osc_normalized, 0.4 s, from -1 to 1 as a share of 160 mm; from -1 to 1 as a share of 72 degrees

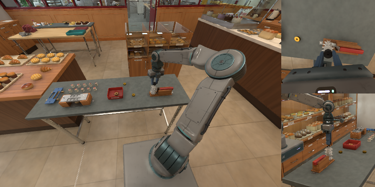R 547 -62 138, 0 0 -100, 19 -98 0, 28. Base. Camera 2 138 636, 66 -11 -74, -16 -99 0

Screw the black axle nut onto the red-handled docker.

[0.001, 0.002, -0.096, 0.000, 0.000, 0.000, 1.00, 0.000, 0.000, 0.000]
